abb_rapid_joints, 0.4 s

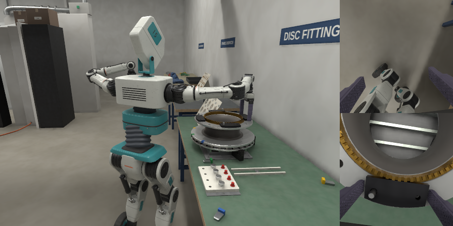R joints 105 76 -99 77 -88 97 -119, 442 -553 227, 0 -1 -100, 86 50 0, 128. L joints 123 73 -96 131 114 -103 -63, 304 291 301, 0 0 -100, 85 -53 0, 128. Torso joints 343. Base. Camera -1049 -745 665, 85 44 -28, 46 -89 -1
T_ROB_R: MoveAbsJ [105.2,75.7,-98.6,76.8,-88.2,96.7,-119.2], vmax, fine, tool0;
T_ROB_R: g_MoveTo 128.0;
T_ROB_L: MoveAbsJ [122.6,73.3,-95.6,130.6,114.3,-103.1,-62.5], vmax, fine, tool0;
T_ROB_L: g_MoveTo 128.0;
Set_torso [342.5];
Set_base [0.0,0.0,0.0];

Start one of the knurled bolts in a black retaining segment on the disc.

T_ROB_R: MoveAbsJ [112.5,74.6,-102.0,77.2,-86.9,100.9,-114.4], vmax, fine, tool0;
T_ROB_L: MoveAbsJ [122.7,73.3,-95.6,130.5,114.4,-103.2,-62.6], vmax, fine, tool0;
Set_base [0.2,0.0,0.0];
